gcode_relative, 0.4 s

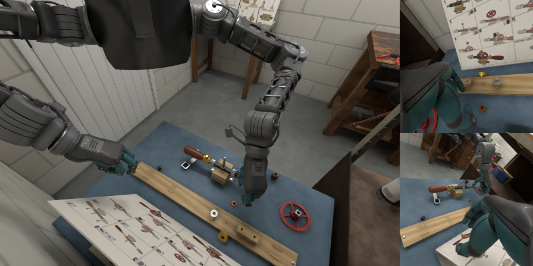R 486 -125 193, 0 0 -100, 18 98 0, 42, tips 15 18 124, 24 76 125, 6 76 125, -10 40 66. L 582 214 86, -2 -10 -99, -98 21 0, 17, tips 17 -24 106, 17 -69 107, 6 -43 74, -10 -40 66. Base. Camera 785 28 614, -66 16 -73, 23 97 1

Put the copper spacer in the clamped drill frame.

T2 G91 G1 X1.5 Y-2.7 Z-36.1 A-1.5 B0.1 C12.2 S15.0
T2 M100 (thumb) 0.2 -0.8 0.4
T2 M100 (index) -0.3 -1.0 0.6
T2 M100 (middle) 0.0 0.1 -0.8
T2 M100 (ring) 0.0 0.0 -0.8
